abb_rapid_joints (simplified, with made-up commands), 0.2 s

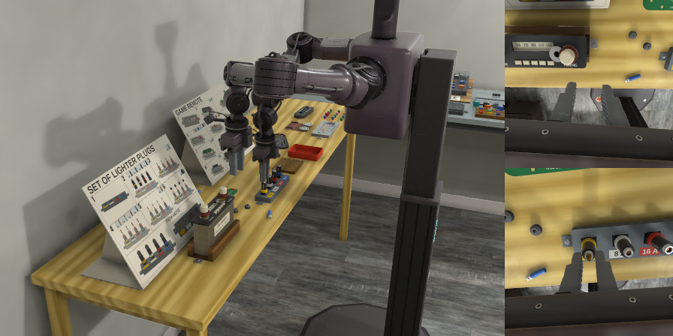R joints 91 3 -113 91 -67 0 -3, 404 43 884, 0 0 -100, 2 -100 0, 16. L joints 120 63 -124 122 -78 8 142, 400 279 1008, 0 0 -100, -6 -100 0, 32. Torso joints 783. Base. Camera -217 1651 1661, 35 -85 -40, -92 -39 1
T_ROB_R: MoveAbsJ [90.8,2.8,-112.8,91.2,-67.2,0.1,-2.6], v10, fine, tool0;
T_ROB_R: g_MoveTo 15.8;
T_ROB_L: MoveAbsJ [120.5,62.7,-123.9,121.6,-77.8,8.0,142.1], v10, fine, tool0;
T_ROB_L: g_MoveTo 31.6;
Set_torso [782.9];
Set_base [0.0,0.0,0.0];

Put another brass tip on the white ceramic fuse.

T_ROB_R: MoveAbsJ [92.1,4.4,-111.8,93.5,-68.2,0.6,-2.1], v80, fine, tool0;
T_ROB_L: MoveAbsJ [120.5,62.7,-123.8,121.7,-77.8,8.0,142.2], v10, fine, tool0;
